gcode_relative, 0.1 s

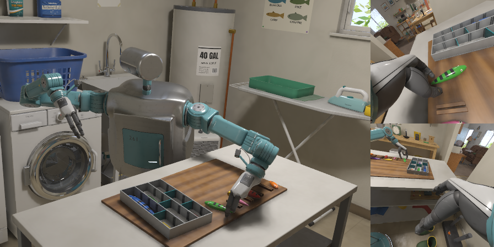R 438 -171 151, -24 41 -88, 87 50 0, 96, tips 15 -12 123, 21 106 124, 4 106 125. L 619 467 25, -6 -25 -97, -98 21 0, 21, tips 15 -21 125, 15 -71 125, 7 -43 74. Base. Camera 1762 556 674, -93 -21 -31, -25 97 7

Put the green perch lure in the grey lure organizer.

T2 G91 G1 X0.2 Y-0.3 Z3.7 A0.0 B0.0 C0.0 S19.9
T2 M100 (thumb) 0.3 -1.0 0.0
T2 M100 (index) 1.2 -0.3 0.0
